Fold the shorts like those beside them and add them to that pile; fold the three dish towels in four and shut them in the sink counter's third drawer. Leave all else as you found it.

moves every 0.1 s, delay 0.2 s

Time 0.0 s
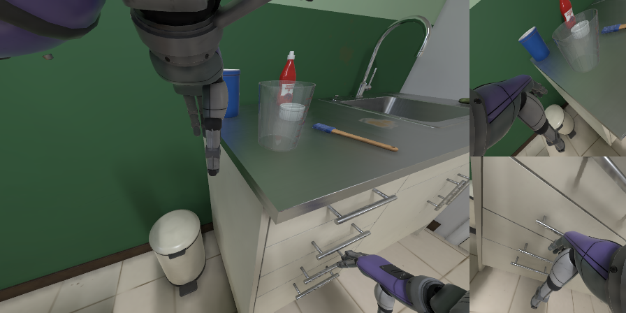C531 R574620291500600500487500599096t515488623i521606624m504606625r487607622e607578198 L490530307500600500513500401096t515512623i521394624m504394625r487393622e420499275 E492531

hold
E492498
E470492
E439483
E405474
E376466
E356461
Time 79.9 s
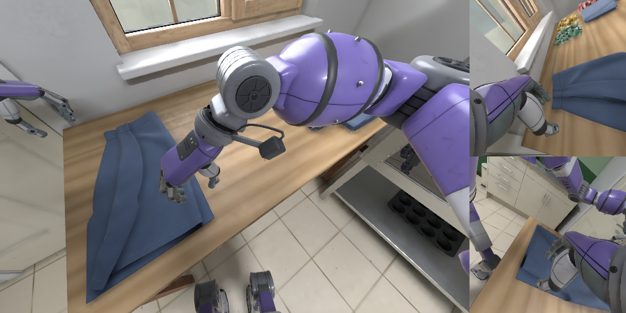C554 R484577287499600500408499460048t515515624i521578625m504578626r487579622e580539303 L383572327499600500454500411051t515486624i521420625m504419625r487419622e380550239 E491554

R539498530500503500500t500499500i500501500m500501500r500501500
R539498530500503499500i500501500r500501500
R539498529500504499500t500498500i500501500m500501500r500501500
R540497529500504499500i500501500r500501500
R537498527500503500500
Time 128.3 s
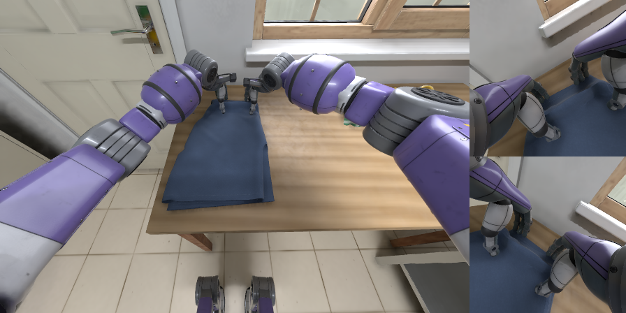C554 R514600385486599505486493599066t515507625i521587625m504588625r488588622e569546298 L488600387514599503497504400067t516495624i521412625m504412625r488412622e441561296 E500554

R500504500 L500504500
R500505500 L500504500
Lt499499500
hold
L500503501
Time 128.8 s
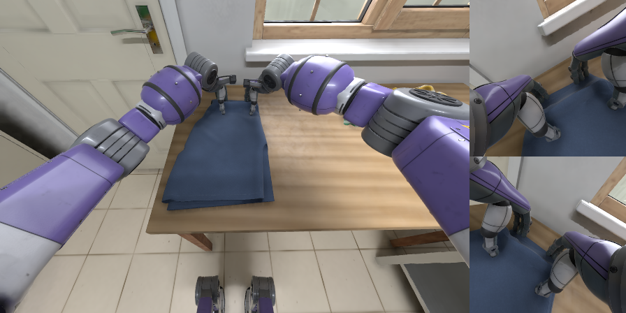C554 R514601385485599505486493599066t515506625i521587625m504588625r488588622e569547299 L488601387514599503497504400067t516495624i521412625m504412625r488412622e441561296 E500554

R500504500500500500500
hold
Lt499498501
Rt500501500i500499500m500498500r500498500 L500503500t499497500i500502500m500502500r500502500
R500504499t500505500i500497500r500494500 L500503499t500493500i500503500r500506500
R500504498t500513500i500493500m500496500r500494500 Lt500486500i500507500m500503500
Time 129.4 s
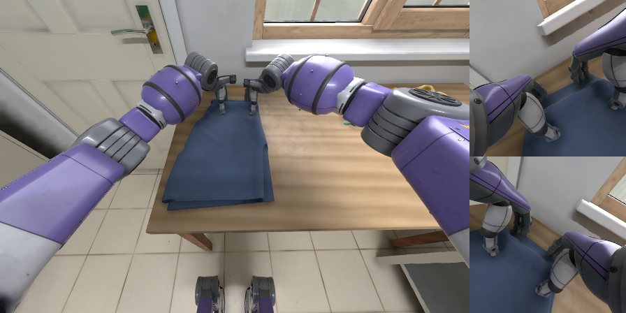C554 R514601385485599505486493599066t515507625i521587625m504588625r488588622e569547299 L488601387514599503497503400067t515495625i521412625m504413625r488412622e442561296 E500554

R500504498t501522497i500487499m500494499r500495500 L499503498t501476498i500512500m500506500r500505500
R500504499t502528496i500485499m500491499r500496500 Lt501472496i499515499m500509499r500504500
R501504499t501520496i500488498m500491499r500493500 L500503499t501480496i500512499m500510499r500507500
R501503498t500509498i500493499m500493499r500492500 L500503499t500491498i500507499m500508499r500508500
Rt499497501i500499500m500497500r500496500 L500502498t500502501i500501500m500504500r500504500
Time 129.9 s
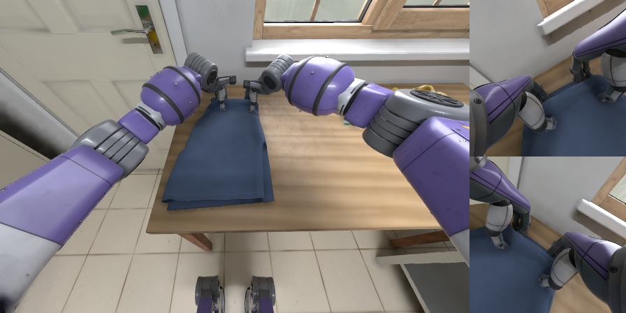C554 R514601384485599505486493599028t517532622i521571624m504578624r488579622e570547298 L488601386514599503497503400028t516468622i521429625m504422625r488420622e441562296 E500554

R501502498t499488503i500505501m500500501r500499500 L500502498t499510502i500496500m500501500
R501502498t499482503i500509501m500503501r500504500 L499502498t499517503i500491501m500496501r500497500
R501502497t499486502i500506501m500500501r500501500 L499502497t499513502i500495501m500500501r500501500
R501503497t499487502m500500501r500501500 Lt499513502i500497501m500499501r500499500
Rt498492501i500499500m500497500r500498500 L500503498t499509501i500501500m500502501r500502500
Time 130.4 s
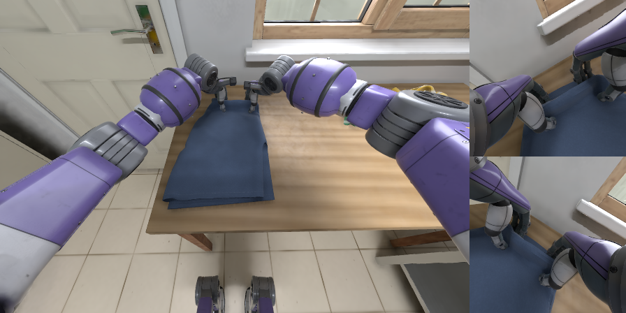C554 R514601383485599505486493599040t516522624i521577625m504578625r488578622e571547298 L488601385514599503497504400039t516477624i521424625m504423625r488423622e440563295 E500554

R500504498t498493501i500498500m500497500 L500503497
R500505497t499498500i500498500m500497500r500497500 L499504497t499502500i500503500m500503500r500503500
R501505496t500504500i500498500m500499500r500495500 L499504497t500496500m500501500r500506500
Rt501513498i500494499m500497499r500495500 Lt500490499i500505500m500502499
R501504497t501522495i500488498m500494498r500496500e502498500 L500504498t501483496i500509498m500505498r500505500
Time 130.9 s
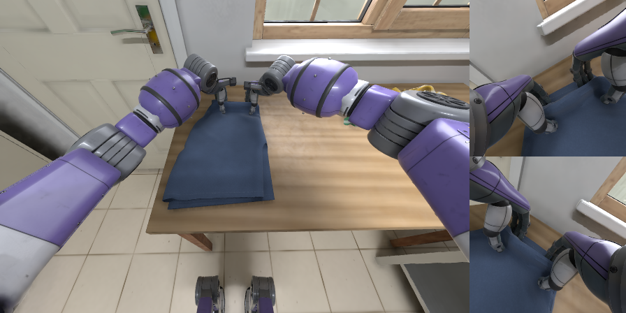C554 R514601382485599505486493599039t515521624i521575625m504575625r488574622e572547297 L488601384514599503497504400038t516479624i521426626m504426626r488426622e439563295 E500554

R501504498t502525493i500486497m500492498r500497500 L500504498t501481495i500511497m500507498r500504500
Rt501516495m500493499r500496500 Lt500489497i500506498r500504500
Rt500503500i500496500r500495500 L499502499t499499500i500501500m500503500
Rt499496502i500498500r500495500 Lt499504502i500499501r500504499
Rt499494503i500500501m500498501r500495500 Lt499506502i500498501m500500501
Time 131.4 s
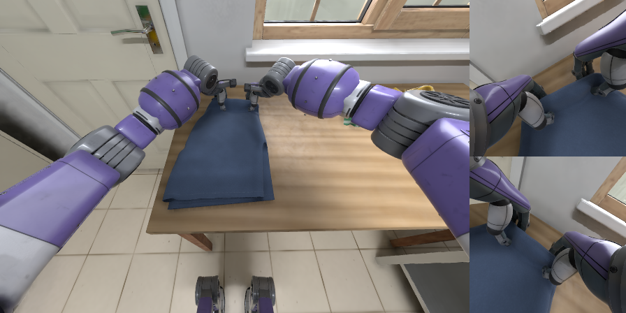C554 R514601381485599505486493599010t517541620i521564624m504568624r488568622e573547297 L488602383514599503496504400015t516463621i521435624m504431624r488432622e438564294 E500554

Rt499494502r500495500 Lt499505502
Rt499495502 Li500499501r500502500
Rt499496501r500496500 Lt499503501i500499501
Rt499496501i500501500 Lt499503501m500501500
Lr500501500
Rt499497501r500498499
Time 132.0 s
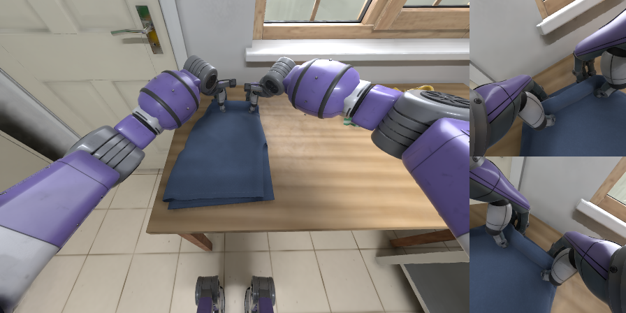C554 R514601381485599506486492599017t516534623i521565625m504566624r488563622e573547297 L488601383514599503497504400022t516470624i521433625m504431625r488436622e438564294 E500554

Rt499495501i500502501m500501501r500501499 L500503499500500500500t500504501i500499500r500499500
R501504498500500500500t499493501m500502501r500504499 L500503498501500500500r500497500
R501504497501500500500t499493501i500502500r500505500 L499503497t499505501r500495500
R501504497501500500500t499495501i499500500m500500501r500503500 L499503497501500500500t499502500m499500500r500499500
R501504498501500500500t499495501i500499500 L499503498502500500500t499498500i500503500m500501500r500503500
R501504498501500500500t499498501i500497500m500497500r500498500 L499504498t500492498i500506499m500503499
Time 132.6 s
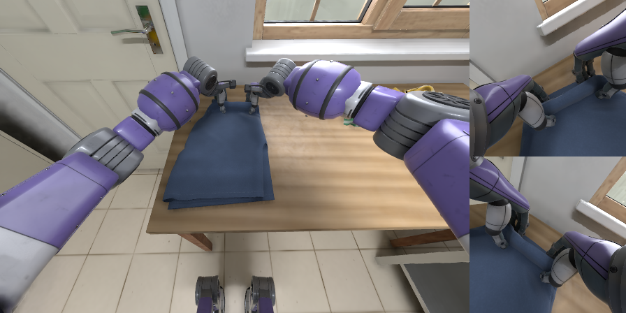C554 R514601381485599507486491599022t516531623i521567625m504567625r488567622e574547297 L488601382514599505496506400024t516470624i521432625m504431625r488433622e437565294 E500554

R501504498t500503500i500497499m500498499r500495500 L499504498501500500500t501484495i500510497m500505498
R501504498501500500500t501512497i500493498m500495498r500494500 L499503498501499500500t502476491i499514495m500508497r500502500
R501504498t502520493i499489496m500493497 L499503498501499500500t502479492i499512496m500508498
R501504498501500500500t502523491i499487496m500492498 L499502498502500500500t501485494i499510497r500502500
R501503498i499488496m500493498r500498500 L499502498i500511496m500505499r500503500
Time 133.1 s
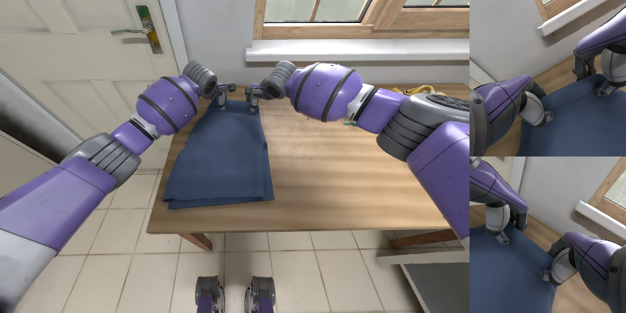C554 R514601380485598509486488598009t517539622i521561624m504563624r488563622e576548296 L488602381514599508497509400003t517456620i520440623m504437623r488436622e436567292 E500554

R501503498501500500500r500497500 L499502498501500500500t501486494i500512496r500504500
Ri500487496m500493498 Lt501487495i500512497r500504500
Rt501513494i500488496r500497499 Lt500490496i499511497m500504499
Rt501513495r500497499 Lr500503499
Rt501514494i500487496r500496499 Lm500505499
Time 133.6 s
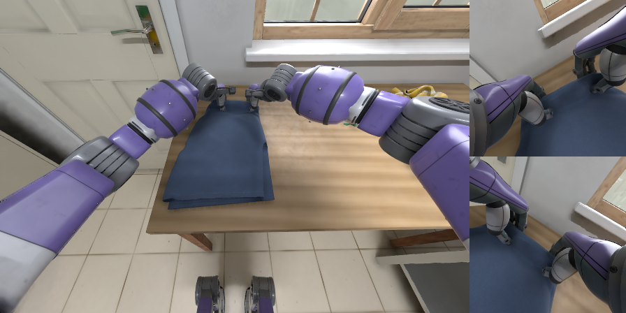C554 R514601379484598511485486598005t517542621i520562624m504562625r488561622e577548295 L488602380515598510497511401002t517456621i521439625m504438624r487440622e434568291 E500554

Rt501515494m500493498r500497500 Lt501489495
Rt501518492i500485495m500492497 Lt501483492i500515495m501506498r500502500
Rt501519491r500497500 Lm501506498
R502504499i499485494m501492497 Lt502482492
Li499516494r500502500
Rt501519491 L500502500m500507497
R501504499 Lt501481491r500502500
Ri499484494m500492497
hold
Li500517494r500502499
hold
Rt501520491
Lm500508498
L499502499
R502500498m501491497r500497499 L499498498m501508497
R502495497i500483494 L500493497t501480490i498517493r500502500
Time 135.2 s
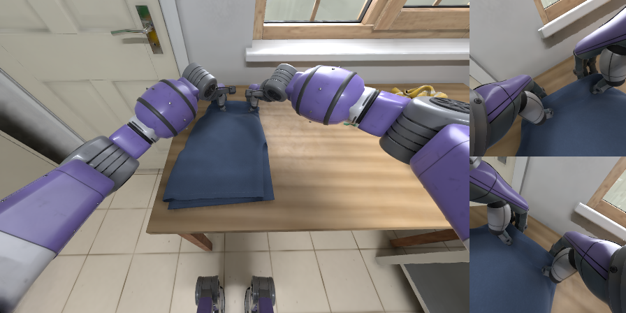C554 R514601379484598512485486598004t517543622i520561625m504561625r487558622e577548295 L488602381515598510497511401001t517456621i522440625m504440625r487443622e434568291 E500554

R501490497 L500489497
R500487497 L500486497
R500486496t501521490m500491496 L500486497
R501486496 L500486497
R501487497r500498500 L500487497
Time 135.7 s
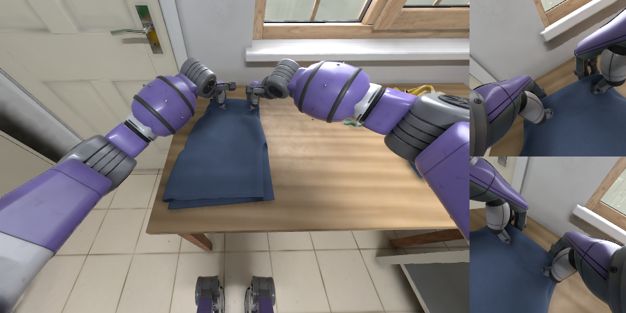C554 R514597378485598511486487598003t517542622i521560625m505560625r487556622e579546295 L488597379514598510497511401001t517456622i521440625m505441625r487445622e433567292 E500554

R500487497i499483494 L500486497
R500487497 L500487497
R500487497e503489501 L500487497
R500491498t501522490e502492501 L500491497
R500496499m500491496
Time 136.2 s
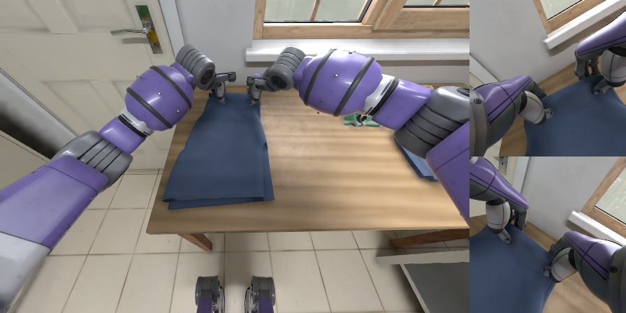C554 R515590376484598511486487598003t517542622i522560625m504559625r487555622e581542295 L488590377514598510497511401001t517456622i521440625m505441625r487445622e432565292 E500554

hold
Ri498483493r501498499
Rt501522489
R500499500 L500499500
R501491499r500499500 L500491497
R501480497 L501479493
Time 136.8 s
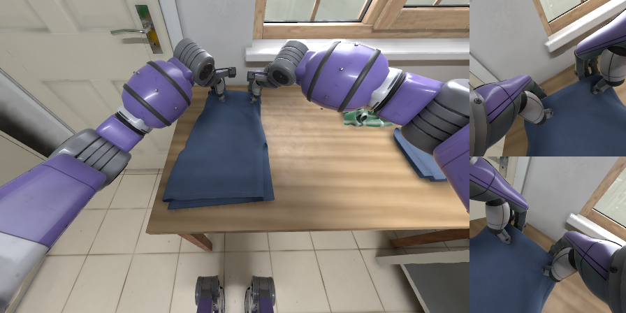C554 R514588375484598511486487598002t517543622i521560625m503559625r488554622e581541295 L488588377514598510497510401001t517456622i521440625m505441625r487445622e432564293 E500554

R502471491 L501471487
R502469484 L502470482e492489502
R502471478 L502472478
R502472475 L502472475
R502475472 L502474472
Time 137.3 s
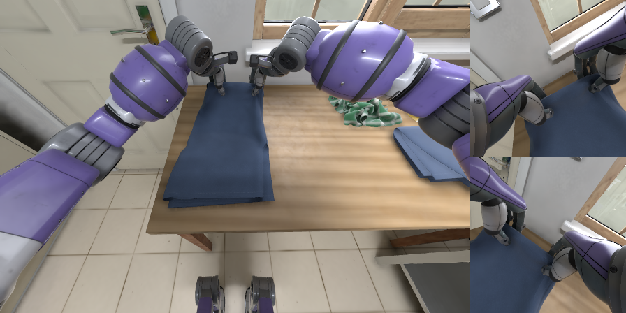C554 R515574368484598511486486598001t517543622i521560625m503559625r488554622e586536293 L488574368514598510497511401001t517456622i521440625m505441625r487445622e429560293 E500554

R503477470 L503476470
R503479468499500500500e516487490 L503480468
R503483467 L503484468
R502489476 L502489476
R501495490 L501495489
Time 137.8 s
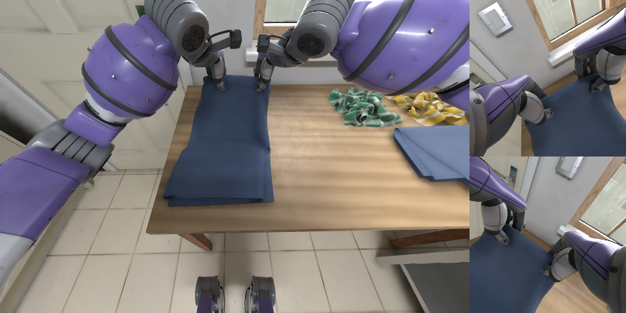C554 R517562352484598511486486598001t517543622i521560625m503559625r488554622e594530288 L490562352515598511497511401001t517456622i521440625m505441625r487445622e426559293 E500554

hold
hold
hold
hold
hold
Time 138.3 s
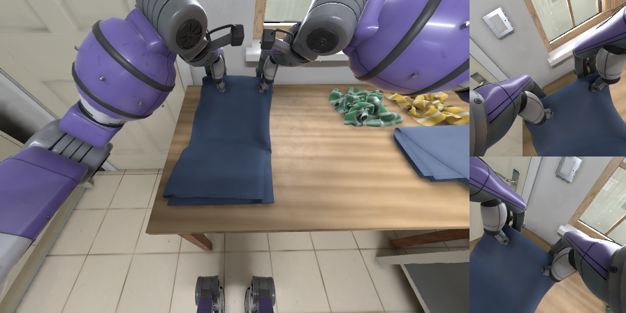C554 R517562350484598511486487598001t517543622i521560625m503559625r488554622e595529287 L490562350514598510497511401001t517456622i521440625m505441625r487445622e426559293 E500554

R500500500
hold
R500500499
R501501489 L501500490
R504502475 L503502475
R504501476 L503502476e496503497
L502501488
R500500499
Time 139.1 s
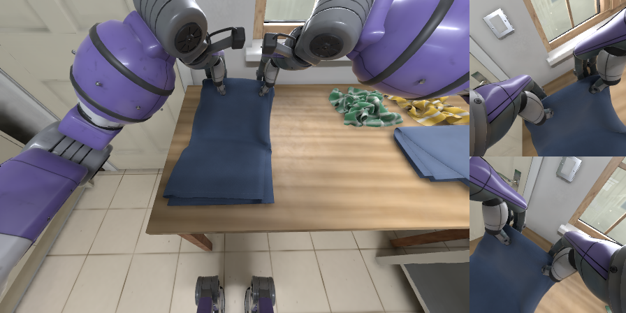C554 R518562344484598511486487598001t517543622i521560625m503559625r488554622e599530284 L491562344515598510497511401001t517456622i521440625m505441625r487445622e424560292 E500554

hold
hold
L500499499
hold
hold
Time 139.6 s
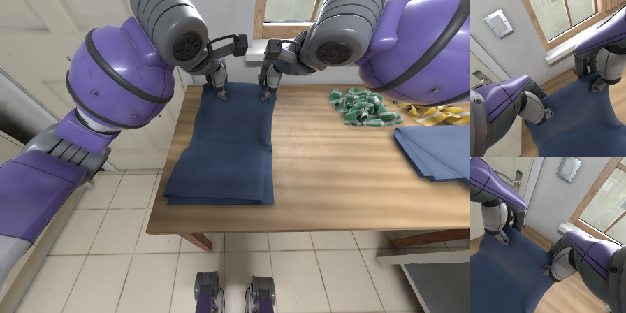C554 R518562343484598511486487598001t517543622i521560625m503559625r488554622e599530284 L491562343514598510497511401001t517456622i521440625m505441625r487445622e424560292 E500554

hold
B497500500
B486499501
B471498502
B457496503
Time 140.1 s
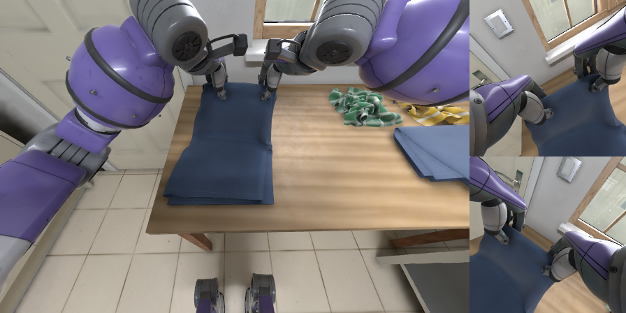C554 R518563343484598510486487598001t517543622i521560625m503559625r488554622e599530282 L491563342514598510497510401001t517456622i521440625m505441625r487445622e424560290 E500554

B446496504
B445496505
B450496504
B459496503
B474498502
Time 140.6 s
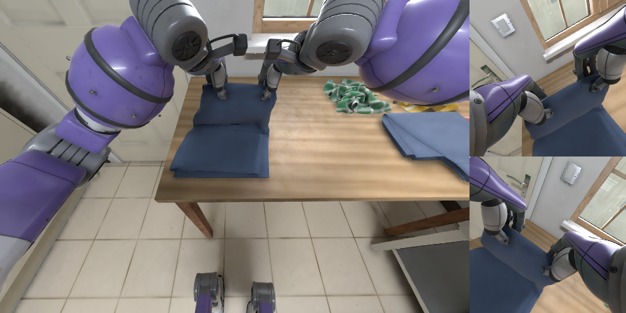C554 R518562343484598511486487598001t517543622i521560625m503559625r488554622e599530282 L491562343514598510497511401001t517456622i521440625m505441625r487445622e424560290 E500554

B489499501
hold
R500502503
hold
hold
